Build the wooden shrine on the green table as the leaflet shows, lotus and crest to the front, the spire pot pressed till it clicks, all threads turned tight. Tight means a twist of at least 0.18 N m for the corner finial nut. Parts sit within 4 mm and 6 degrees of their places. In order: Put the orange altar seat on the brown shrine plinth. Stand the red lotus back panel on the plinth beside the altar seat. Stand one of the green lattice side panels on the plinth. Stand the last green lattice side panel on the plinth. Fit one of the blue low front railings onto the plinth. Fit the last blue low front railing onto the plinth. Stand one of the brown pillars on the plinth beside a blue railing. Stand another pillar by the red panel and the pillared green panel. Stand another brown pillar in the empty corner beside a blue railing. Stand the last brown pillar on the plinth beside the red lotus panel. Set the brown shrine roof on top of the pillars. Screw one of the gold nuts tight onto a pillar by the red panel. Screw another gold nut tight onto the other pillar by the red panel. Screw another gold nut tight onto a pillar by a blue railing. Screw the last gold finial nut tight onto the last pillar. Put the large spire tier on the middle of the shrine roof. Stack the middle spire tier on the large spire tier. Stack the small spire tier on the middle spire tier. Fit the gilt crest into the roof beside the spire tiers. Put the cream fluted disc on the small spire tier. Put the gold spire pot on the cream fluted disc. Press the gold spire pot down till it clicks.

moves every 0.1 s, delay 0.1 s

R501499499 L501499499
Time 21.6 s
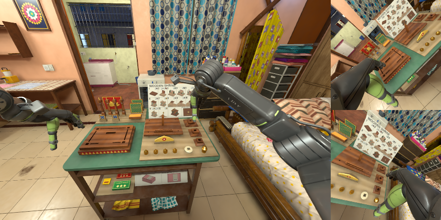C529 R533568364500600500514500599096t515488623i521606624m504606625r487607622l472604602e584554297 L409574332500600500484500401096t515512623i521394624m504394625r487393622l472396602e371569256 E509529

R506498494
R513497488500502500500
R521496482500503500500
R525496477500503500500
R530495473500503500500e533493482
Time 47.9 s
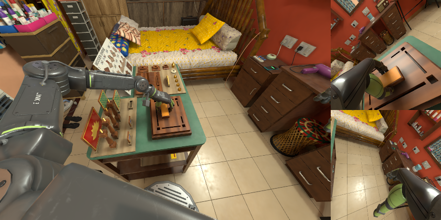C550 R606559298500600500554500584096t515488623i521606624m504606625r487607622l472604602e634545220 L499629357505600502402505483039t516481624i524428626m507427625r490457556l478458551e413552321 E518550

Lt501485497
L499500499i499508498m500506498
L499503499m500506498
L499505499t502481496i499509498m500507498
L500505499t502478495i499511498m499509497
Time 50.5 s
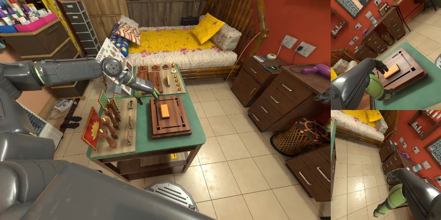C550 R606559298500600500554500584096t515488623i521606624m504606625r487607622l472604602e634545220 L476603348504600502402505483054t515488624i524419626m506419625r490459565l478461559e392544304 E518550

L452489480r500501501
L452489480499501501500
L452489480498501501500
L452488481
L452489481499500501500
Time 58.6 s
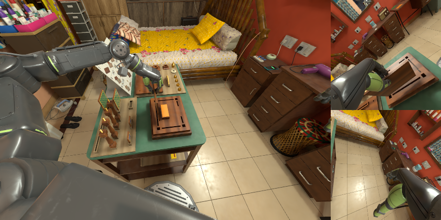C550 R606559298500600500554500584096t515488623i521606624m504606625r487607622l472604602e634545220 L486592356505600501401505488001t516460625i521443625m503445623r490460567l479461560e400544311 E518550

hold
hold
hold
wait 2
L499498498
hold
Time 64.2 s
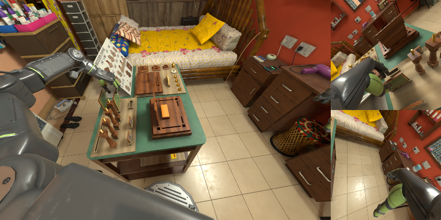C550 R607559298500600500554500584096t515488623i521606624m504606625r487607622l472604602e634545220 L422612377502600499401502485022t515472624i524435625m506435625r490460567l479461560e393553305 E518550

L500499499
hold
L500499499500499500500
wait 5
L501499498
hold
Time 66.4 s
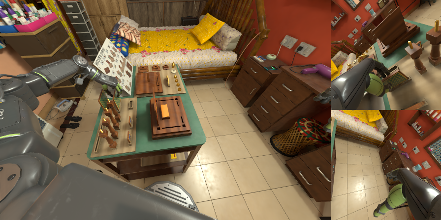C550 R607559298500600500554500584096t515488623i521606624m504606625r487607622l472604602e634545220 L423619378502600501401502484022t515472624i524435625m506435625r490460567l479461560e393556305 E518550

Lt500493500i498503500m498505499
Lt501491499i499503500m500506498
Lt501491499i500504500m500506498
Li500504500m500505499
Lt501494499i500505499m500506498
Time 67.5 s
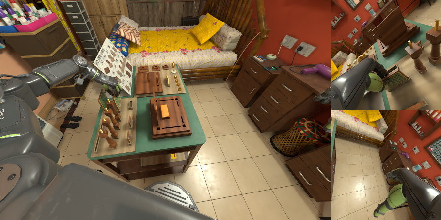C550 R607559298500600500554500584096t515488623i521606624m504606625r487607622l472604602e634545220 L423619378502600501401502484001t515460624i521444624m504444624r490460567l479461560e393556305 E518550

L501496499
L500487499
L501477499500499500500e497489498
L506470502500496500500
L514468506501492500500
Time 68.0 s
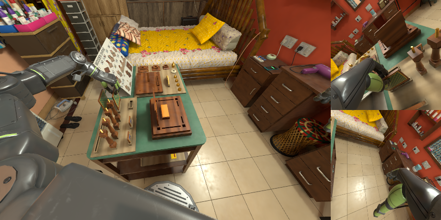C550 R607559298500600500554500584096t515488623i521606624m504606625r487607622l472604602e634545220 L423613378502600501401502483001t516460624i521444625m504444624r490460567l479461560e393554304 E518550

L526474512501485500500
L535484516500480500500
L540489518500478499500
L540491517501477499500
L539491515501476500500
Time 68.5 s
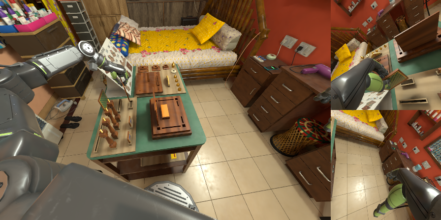C550 R607559298500600500554500584096t515488623i521606624m504606625r487607622l472604602e634545220 L439603386502600501412502453001t516460624i521444625m504444624r490460567l479461560e394550306 E518550

L540491513501476500500e512486510
L540490510501477499500
L541490507501477499500
L541491503501476500500
L540491500501476500500
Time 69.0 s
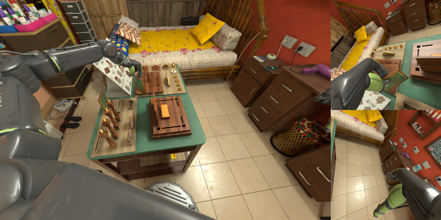C550 R606559298500600500554500584096t515488623i521606624m504606625r487607622l472604602e634545220 L461600392502600501439502421001t516460624i521444625m504444624r490460567l479461560e400543311 E518550

L541491496502476499500e525480513
L540491493502477499500e529480514
L541490490501476499500e533481514
L541491489501476499500
L540492488501477499500
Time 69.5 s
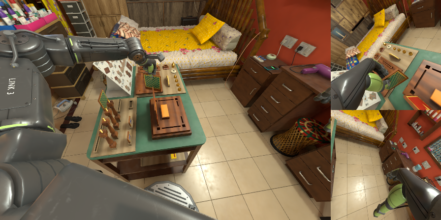C550 R606559298500600500554500584096t515488623i521606624m504606625r487607622l472604602e634545220 L481596390501600503473503404001t516460624i521444625m504444624r490460567l479461560e414533319 E518550

L539495488501478499500
L531505490500482499500
L522515493500487499500e532502509
L511518496
L503516498500498500500
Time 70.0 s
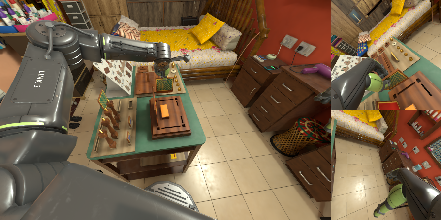C550 R606559298500600500554500584096t515488623i521606624m504606625r487607622l472604602e633545220 L500599385501600503509503400001t516460624i521444625m504444624r490460567l479461560e433530325 E518550

L498510499
L498504499
hold
hold
hold
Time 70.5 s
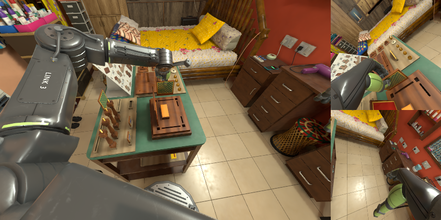C550 R606559298500600500554500584096t515488623i521606624m504606625r487607622l472604602e633545220 L500602385501600503510503401001t516460624i521444625m504444624r490460567l479461560e435533326 E518550

hold
hold
L498500500
hold
L498499500
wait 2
L500503496497499499500
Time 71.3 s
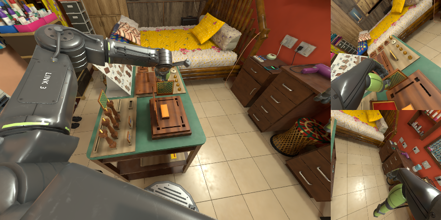C550 R606559298500600500554500584096t515488623i521606624m504606625r487607622l472604602e633545220 L499603385501600503510503401001t516460624i521444625m504444624r490460567l479461560e435533326 E518550

L502507493494499498500
L502509494495499498500
L500508497498500499500
L499508498
L499508499
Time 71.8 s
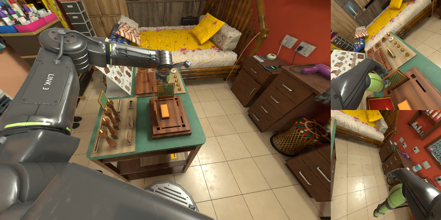C550 R606559298500600500554500584096t515488623i521606624m504606625r487607622l472604602e633545220 L500606383503600497511496401001t516460624i521444625m504444624r490460567l479461560e435535326 E518550

L499509499
L499508499
L499505499
hold
hold
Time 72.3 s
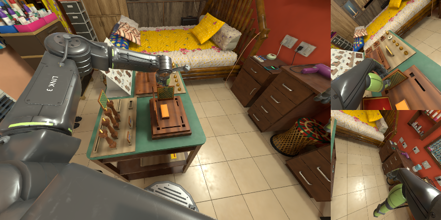C550 R606559298500600500554500584096t515488623i521606624m504606625r487607622l472604602e633545220 L500611383503600497511496401001t516460624i521444625m504444624r490460567l479461560e436537327 E518550

hold
L499502500
L499505500e504501501
L499507499
L500506499
L499504499
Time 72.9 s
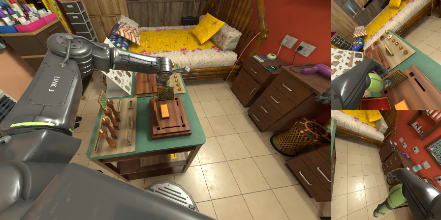C550 R606559298500600500554500584096t515488623i521606624m504606625r487607622l472604602e633545220 L500613383503600497511497401001t516460624i521444625m504444624r490460567l479461560e437538327 E518550

hold
hold
L499500499
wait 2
Lt499498499i500502499m500503499
L499499499t501500500i500501500m500501500
L499498499t500502500i500498500m500498500
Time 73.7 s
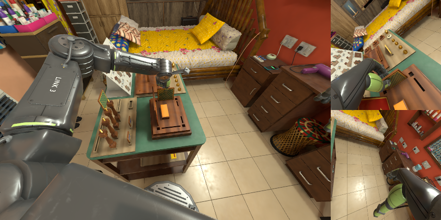C550 R606559298500600500554500584096t515488623i521606624m504606625r487607622l472604602e633545220 L500614383503600497511497401002t515461624i522443625m504444624r490460567l479461560e437538328 E518550

L499496500t500503500i500496500m500495500
L499488500t500510499i500491500m500490500
L498478500t499510500i501491501m501492501
L496469499500501500500t499507500i502496501m501496501
L492463499500502500500m501500501e490482494
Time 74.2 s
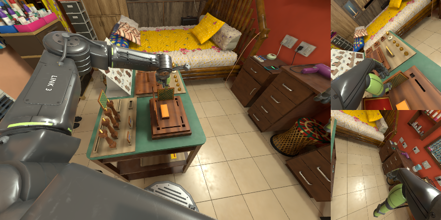C550 R606559298500600500554500584096t515488623i521606624m504606625r487607622l472604602e633545220 L500608383503600497511497401021t515471624i522434625m505435624r490460567l479461560e436536327 E518550

L483461498500507500500i501501500m501500501e478481490
L472465497500512500500
L462478496500516500500
L457491496500518500500
L455500496500520500500
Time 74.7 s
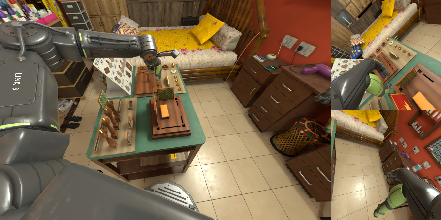C550 R606560298500600500554500584096t515488623i521606624m504606625r487607622l472604602e633545220 L487592382502600497491497400022t515472624i523435625m506435625r490460567l479461560e421530321 E518550

L456504495500520500500
L456506495500520500500e460514476
L457506495500520500500e465514476
L456505495500520500500e469514476
L456506495500520500500
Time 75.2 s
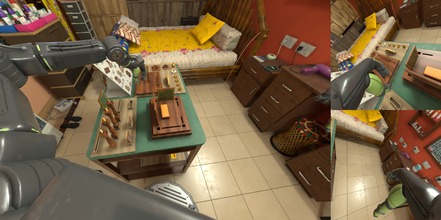C550 R606559298500600500554500584096t515488623i521606624m504606625r487607622l472604602e634545220 L464595380502600498456499410022t515472624i523435625m506435625r490460567l479461560e398537309 E518550

L457506495500520500500
L457506495500520500500
L457505495500520500500
L457505495500520500500
L457505495500521500500
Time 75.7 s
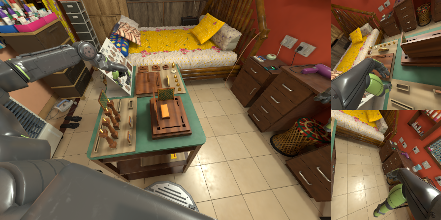C550 R607559298500600500554500584096t515488623i521606624m504606625r487607622l472604602e634545220 L441598377502600498427500432022t515472624i523435625m506435625r490460567l479461560e387545298 E518550

L457505495500521500500
L457505496500520500500
L457505496500520500500
L458506495500520500500
L460507495500519500500e510499514
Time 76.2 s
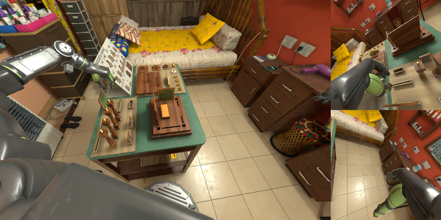C550 R607559298500600500554500584096t515488623i521606624m504606625r487607622l472604602e634545220 L417601375502600499407502463022t515472624i523435625m506435625r490460567l479461560e386548296 E518550

L467512496500516500500
L477517497500511500500
L488520497500506501500
L496516498500503501500
L500509498
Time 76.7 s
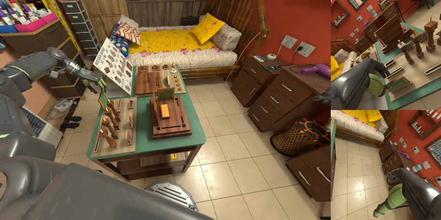C550 R607559298500600500554500584096t515488623i521606624m504606625r487607622l472604602e634545220 L404610374502600499401502483022t515472624i523435625m506435625r490460567l479461560e390550302 E518550

L500503499
L500500499
hold
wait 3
L501498499
L502498498
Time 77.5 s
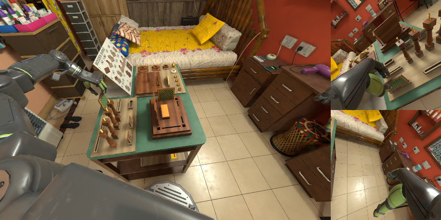C550 R607559298500600500554500584096t515488623i521606624m504606625r487607622l472604602e634545220 L404612374502600499401502484022t515472624i523435625m506435625r490460567l479461560e391552303 E518550

hold
hold
hold
L499506502501500500500
L497513504503500500500
L497516502
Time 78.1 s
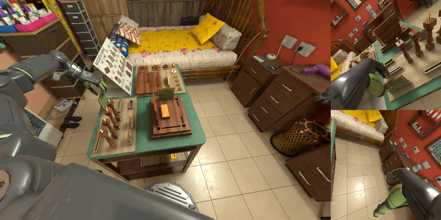C550 R607559298500600500554500584096t515488623i521606624m504606625r487607622l472604602e634545220 L404613374502600499401502484022t515472624i523435625m506435625r490460567l479461560e391552303 E518550

L499514499
L500508499
hold
L501498499500500499500
hold
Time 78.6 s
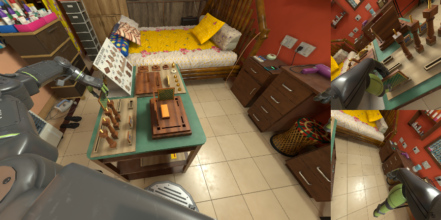C550 R607559298500600500554500584096t515488623i521606624m504606625r487607622l472604602e634545220 L403619375502600501401502484022t515472624i523435625m506435625r490460567l479461560e392554304 E518550

L500499499500500500500
L500499499t501493500i498503500m498504500
Lm498505499
Lt501493500i499503500m498505499
Lt501491499i500504500m499505499
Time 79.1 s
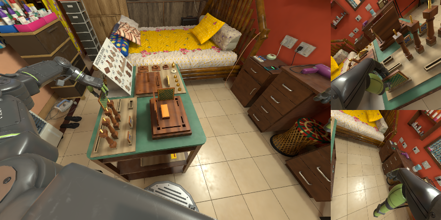C550 R607559298500600500554500584096t515488623i521606624m504606625r487607622l472604602e634545220 L403619375502600501401502484014t516466624i522437625m504438625r490460567l479461560e392555304 E518550

Lt501491499i500504500m500505499
Li499505499m500505499
Lt500494499i499506499m501506498
Lt500492498i499506499
Lt500490497i500506498
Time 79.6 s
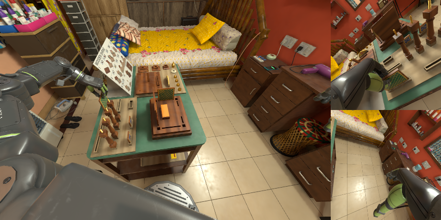C550 R607559298500600500554500584096t515488623i521606624m504606625r487607622l472604602e634545220 L403619375502600501401502484003t516460625i521443625m504443625r490460567l479461560e392555304 E518550

Li500506498
Lt499490496
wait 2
L500487499
L500475499
L500465498
L502459497500499500500
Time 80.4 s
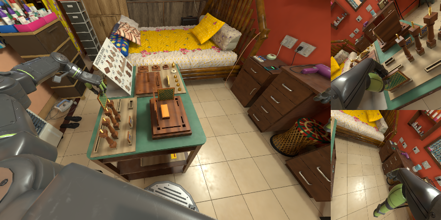C550 R607559298500600500554500584096t515488623i521606624m504606625r487607622l472604602e634545220 L403613375502600501401503484002t516460624i522443625m504443625r490460567l479461560e391553303 E518550

L508455497500496500500e493483491
L515454497500494500500
L525457496500490500500
L535463494501486500500
L543470493501484500500
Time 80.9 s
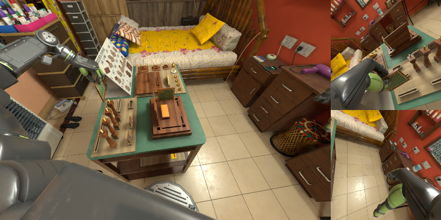C550 R607559298500600500554500584096t515488623i521606624m504606625r487607622l472604602e634545220 L412591374503600501404503473002t516460624i522443625m504443625r490460567l479461560e387546297 E518550

L548477492501482500500
L551481492500480499500
L552482492501480498500
L550483490501480499500
L549483488501480499500e504489504
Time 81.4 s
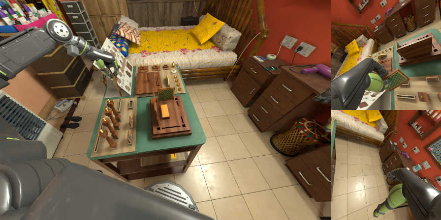C550 R607559298500600500554500584096t515488623i521606624m504606625r487607622l472604602e634545220 L438580370502600502418503442002t516460624i522443625m504443625r490460567l479461560e383545292 E518550

L550482485501480498500
L548482483500480498500
L547483481500480499500
L546483479501480499500
L545483476501480499500e522474518
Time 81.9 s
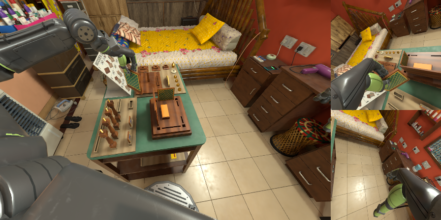C550 R607560298500600500554500584096t515488623i521606624m504606625r487607622l472604602e634545220 L463571362502600503444504417002t516460624i522443625m504443625r490460567l479461560e387538296 E518550

L544483474501480498500e527469518
L542483472500480498500
L541484470500480499500
L541484469500480499500
L541486469500480499500e552461514
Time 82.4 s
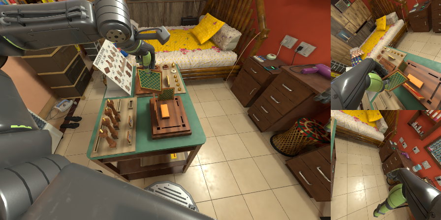C550 R607559298500600500554500584096t515488623i521606624m504606625r487607622l472604602e634545221 L487563348502600504477505403002t516460624i522443625m504443625r490460567l479461560e402522306 E518550

L540494469500480499500e557463511
L538504470501481499500e559471509
L530521477500486499500e550488511
L520536485500491499500e538502513
L509545493e526511514
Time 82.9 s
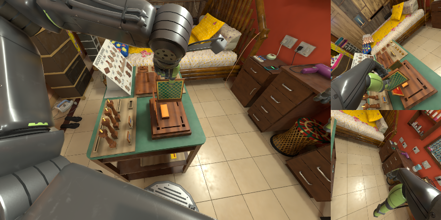C550 R606560298500600500554500584096t515488623i521606624m504606625r487607622l472604602e633545221 L505565335501600505507505400002t516460624i522443625m504443625r490460567l479461560e430507313 E518550

L502548497
L500546499499500499500
L500544499
L500539499e512519511
L499533499e511515508
